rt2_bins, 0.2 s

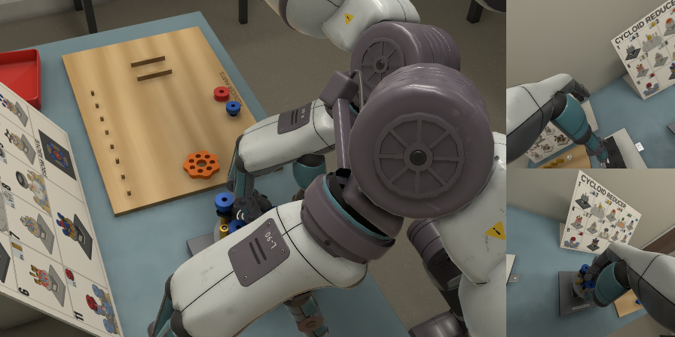R 601 62 935, 0 -1 -100, 85 -53 0, 15, tips 21 39 153, 33 75 154, 9 75 154. L 734 276 1047, 0 0 -100, -100 0 0, 119, tips 22 14 152, 30 -130 154, 6 -130 154. Camera 824 529 1538, -27 -65 -72, -93 37 1

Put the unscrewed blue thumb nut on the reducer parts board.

0 128 128 128 128 128 128 254 128 128 128 128 128 128 128 127 127 128 128 128 128 128 128 0 128 128 128 128 128 128 128 128 128
